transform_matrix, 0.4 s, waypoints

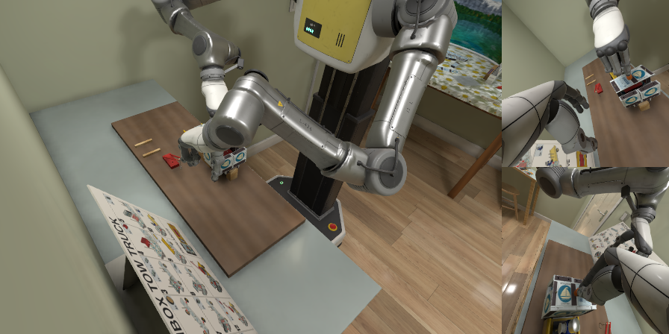R 490 -5 1011, 3 8 -100, 44 90 9, 0, tips 17 44 134, 18 55 135, 7 47 79, -11 43 70. L 621 95 1035, 0 -1 -100, -18 98 -1, 60, tips 12 -13 134, 25 -89 136, 7 -89 136, -11 -43 71. Base. Camera 879 523 1535, -49 -51 -70, -77 64 7
right matrix: -0.899 0.437 0.033 0.490 0.438 0.895 0.084 -0.005 0.007 0.090 -0.996 1.011; gripper: 0.000; thumb: 0.017 0.044 0.134; index: 0.018 0.055 0.135; middle: 0.007 0.047 0.079; ring: -0.011 0.043 0.070
left matrix: -0.983 -0.184 -0.003 0.621 -0.184 0.983 -0.008 0.095 0.004 -0.007 -1.000 1.035; gripper: 0.060; thumb: 0.012 -0.013 0.134; index: 0.025 -0.089 0.136; middle: 0.007 -0.089 0.136; ring: -0.011 -0.043 0.071
base: 0.000 0.000 0.000

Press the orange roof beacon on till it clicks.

right matrix: -0.899 0.437 0.033 0.489 0.439 0.895 0.084 -0.005 0.007 0.090 -0.996 1.003; thumb: 0.020 0.063 0.127; index: 0.022 0.036 0.127; middle: 0.007 0.047 0.073; ring: -0.011 0.043 0.066
left index: 0.026 -0.090 0.136
